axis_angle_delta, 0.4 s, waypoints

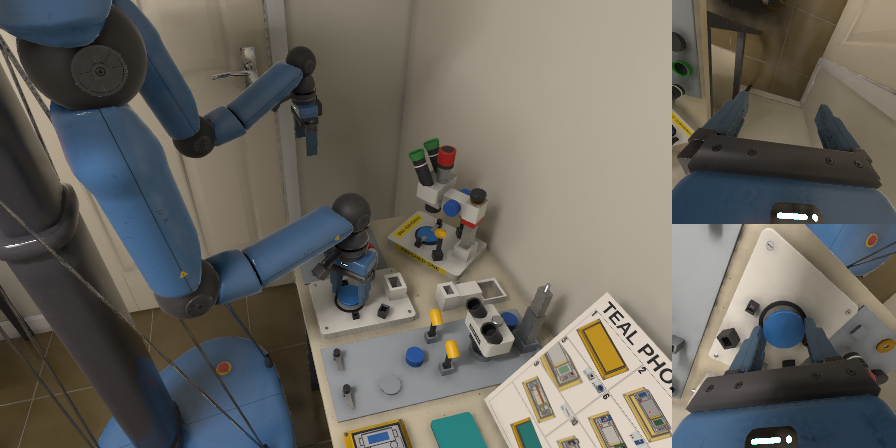R 408 -124 47, 0 0 -100, -62 79 0, 56. L 457 335 162, 0 0 -100, 0 100 0, 94. Base. Camera 160 -731 801, 26 72 -65, 94 -35 -1

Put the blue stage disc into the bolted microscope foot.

right position: -0.2 -0.2 -1.0; rotation: -0.06 -0.11 -0.99 0.6; gripper: 4.6
base: 0.0 0.1 0.0
